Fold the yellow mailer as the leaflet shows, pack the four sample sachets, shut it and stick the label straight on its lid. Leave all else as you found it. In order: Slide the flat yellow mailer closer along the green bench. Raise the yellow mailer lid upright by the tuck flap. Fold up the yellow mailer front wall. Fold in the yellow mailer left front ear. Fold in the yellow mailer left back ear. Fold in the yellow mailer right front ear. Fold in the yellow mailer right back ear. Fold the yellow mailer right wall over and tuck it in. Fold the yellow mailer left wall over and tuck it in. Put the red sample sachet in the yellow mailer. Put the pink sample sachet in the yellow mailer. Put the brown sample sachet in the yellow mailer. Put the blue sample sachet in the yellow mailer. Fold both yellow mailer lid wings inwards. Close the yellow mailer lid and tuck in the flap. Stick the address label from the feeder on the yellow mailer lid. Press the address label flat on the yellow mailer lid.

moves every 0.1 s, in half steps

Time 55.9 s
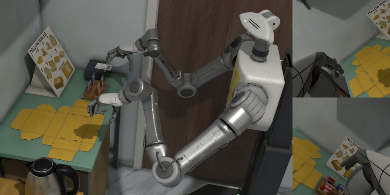C536 R490778697476597505404475515104t509490633i526612635m506613635r489543571e580803700 L478779595477597503596523485069t512491634i526406636m506406635r489456571e546783522

L497496527
hold
hold
hold
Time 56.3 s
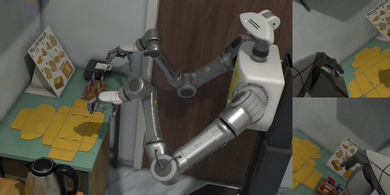C536 R490778697476597505404475515104t509490633i526612635m506613635r489543571e580803700 L477778598476597504596524485069t512491634i526406636m506406635r489456571e545783524

hold
hold
L504496498
hold
hold
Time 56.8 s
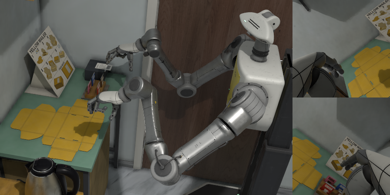C536 R490778697476597504404475515104t509490633i526612635m506613635r489543571e580803700 L477778598476597504596524485069t512491634i526406636m506406635r489456571e545783524

hold
R503498501
Le509528529
Le520558562
Le528570583
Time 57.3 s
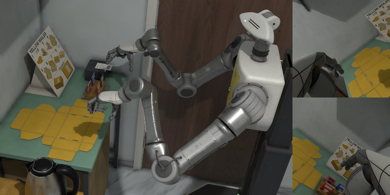C536 R490778697476597505404475515104t509490633i526612635m506613635r489543571e580803700 L477778598476597504596524485069t512491634i526406636m506406635r489456571e547788530

Le527564590
L501500502498500501500e528556596
L501498502e530548600
L503498501e530538600
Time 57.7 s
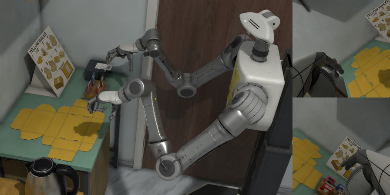C536 R490778697476597505404475515104t509490633i526612635m506613635r489543571e580803700 L477778598476597504596524484069t512491634i526406636m506406635r489456571e553800548

Le529530603
Le524522589
hold
L502500499
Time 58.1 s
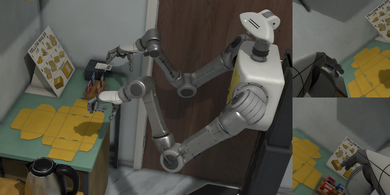C536 R490778697476597504404475515104t509490633i526612635m506613635r489543571e580803700 L477778598476597504596524484069t512491634i526406636m506406635r489456571e558804565

hold
hold
hold
B501503500
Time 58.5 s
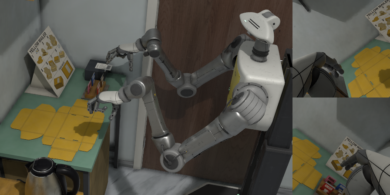C536 R490778697476597504404475515104t509490633i526612635m506613635r489543571e580803700 L477778598476597504596524485069t512491634i526406636m506406635r489456571e558804565

B505513500
B510528500
B514542500
B518551500
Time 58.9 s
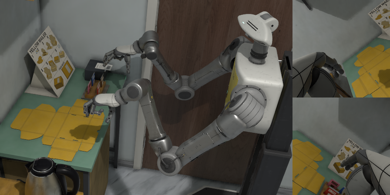C536 R486778689476597504404475515104t509490633i526612635m506613635r489543571e575803691 L472778590476597503596524484069t512491634i526406636m506406635r489456571e553804555

B520557500
B520558500
B519554500
B516546500
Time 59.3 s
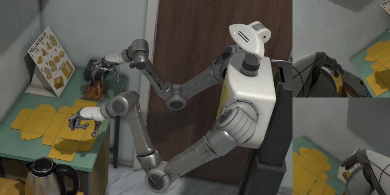C536 R474778666476597505404475515104t509490633i526612635m506613635r489543571e564803670 L460778567476597504596524485069t512491634i526406636m506406635r489456571e541804534

B512534500
B507519500
hold
hold
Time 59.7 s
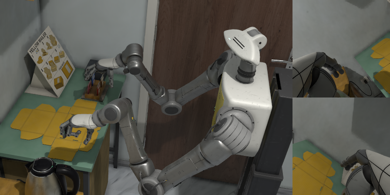C536 R469778657476597505404476515104t509490633i526612635m506613635r489543571e559803661 L456778558476597504596524485069t512491634i526406636m506406635r489456571e536804526

hold
hold
hold
hold
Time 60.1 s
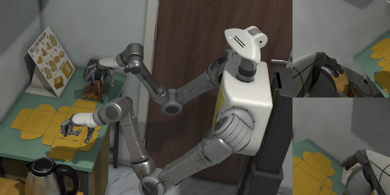C536 R469778658476597504404475515104t509490633i526612635m506613635r489543571e559803661 L456778559476597504596524485069t512491634i526406636m506406635r489456571e536804526

hold
hold
R502502499 L502502499
R502514499e498516501 L502516499e500516500
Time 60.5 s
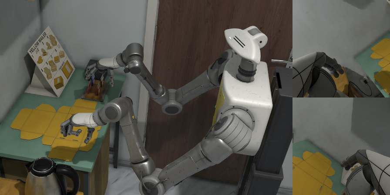C536 R469778658476597504404475515104t509490633i526612635m506613635r489543571e559803661 L456778559476597504596524484069t512491634i526406636m506406635r489456571e536804526

R502532499e498534501 L502532499e498534501
R502548499e500548500 L502548499e500548500
R502554499e504550498 L500554500e504550498
R502552499e506550499 L502552499e505550497
